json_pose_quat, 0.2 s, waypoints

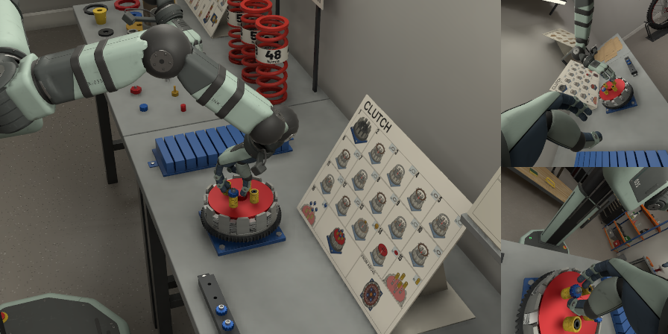R 473 -263 127, 1 0 -100, -68 74 0, 28, tips 12 19 104, 20 60 106, 5 60 105, -9 34 55. L 458 30 253, -5 -26 -97, -51 84 -20, 29, tips 13 -18 105, 20 -60 105, 5 -60 106, -8 -34 55. Base. Camera 95 -1469 1054, 27 78 -57, 94 -33 -1
{"right": {"position": [0.473, -0.263, 0.127], "rotation": [0.004, -0.363, 0.932, 0.000], "gripper": 0.028, "thumb": [0.012, 0.019, 0.104], "index": [0.020, 0.060, 0.106], "middle": [0.005, 0.060, 0.105], "ring": [-0.009, 0.034, 0.055]}, "left": {"position": [0.458, 0.030, 0.253], "rotation": [0.057, 0.259, -0.957, 0.118], "gripper": 0.029, "thumb": [0.013, -0.018, 0.105], "index": [0.020, -0.060, 0.105], "middle": [0.005, -0.060, 0.106], "ring": [-0.008, -0.034, 0.055]}, "base": [0.000, 0.000, 0.000]}

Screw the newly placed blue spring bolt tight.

{"right": {"position": [0.473, -0.263, 0.125], "rotation": [-0.001, -0.578, 0.816, 0.000], "gripper": 0.029}, "left": {"rotation": [0.058, 0.259, -0.957, 0.119]}}
